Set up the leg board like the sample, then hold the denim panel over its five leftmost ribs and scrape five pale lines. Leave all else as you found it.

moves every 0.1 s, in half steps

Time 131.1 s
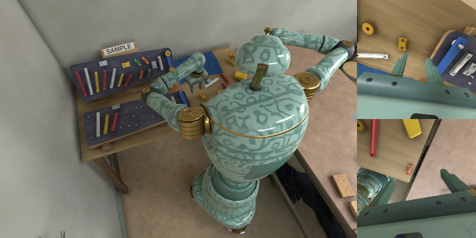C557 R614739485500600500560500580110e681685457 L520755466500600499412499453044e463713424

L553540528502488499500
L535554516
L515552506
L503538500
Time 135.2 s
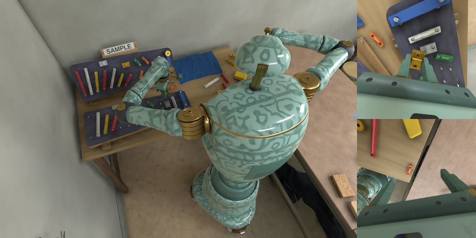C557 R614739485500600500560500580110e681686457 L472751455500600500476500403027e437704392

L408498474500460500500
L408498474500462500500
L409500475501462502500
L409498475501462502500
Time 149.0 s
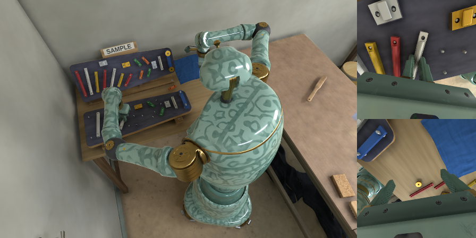C557 R527739484500600500507500600110e598685496 L415764423500600500598500482013e431708352

hold
hold
L502500499500500500514
hold
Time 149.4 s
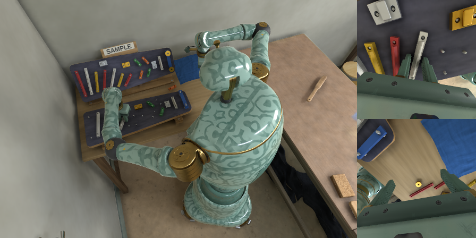C557 R527739484500600500507500600110e598686496 L415764423499600500598500482027e432708352

hold
hold
L500486500
L500462500
L503440500
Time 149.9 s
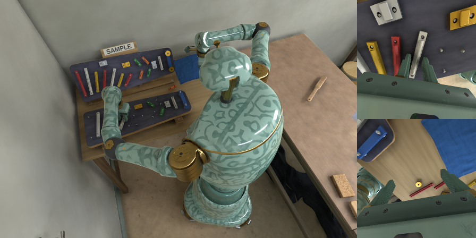C557 R526739484500600500507500600110e598686496 L415761423500600500598500482027e431707352

L510426503
L522428509500496500520
L536442518500488500500
L553462528499480498500
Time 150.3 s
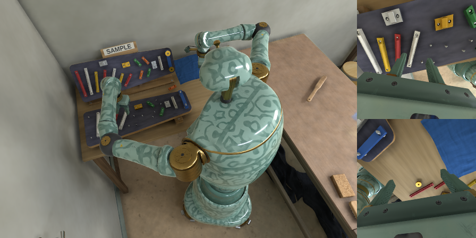C557 R527739484500600500507500600110e598685496 L419747425499600500599501486047e429698353

L571480535499472498500
L583490541500468500500
L590496543500466500500
L588500541500466500500
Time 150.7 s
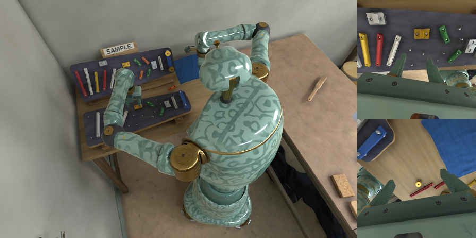C557 R527739484500600500507500600110e598686496 L434744432499600500600501506047e432694362

L582502539500468497500
L562512529500476497500
L535526516502488499500
L515528506
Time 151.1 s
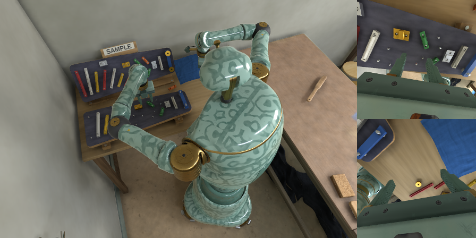C557 R527739484500600500507500600110e598685496 L449747440500600500597500526047e436694369

L506516501
hold
L500498500500500500500
hold
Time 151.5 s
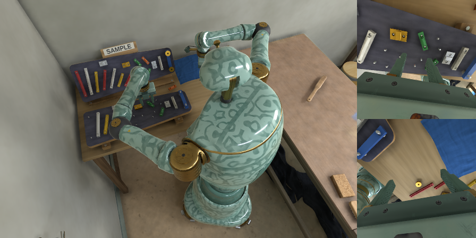C557 R527739484500600500507500600110e598685496 L450749440500600500597500526047e437696369

hold
B500500498
B499500491
B497500480
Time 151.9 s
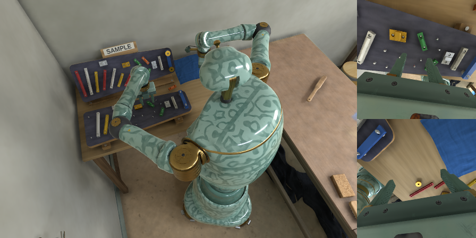C557 R528739484500600500508500600110e600686496 L451749441500600500597500525047e437695370

B496501469
B495501459
B494501450
B492502443
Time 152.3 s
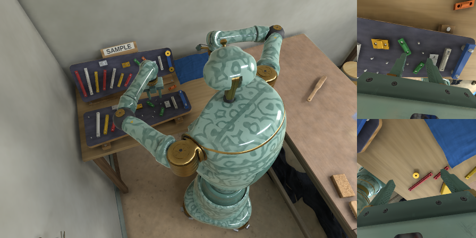C557 R543739484500600500519500598110e616685488 L462749451500600500599500514047e440695382

B491502436
B491502429
B491502424
B490503421
